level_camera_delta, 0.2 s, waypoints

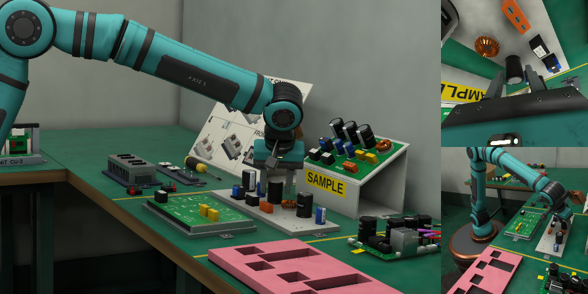R 144 393 1653, 1 90 44, -100 0 3, 46. Camera 442, 1 18 98, 100 -4 0

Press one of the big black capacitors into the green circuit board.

R500499500500500500460
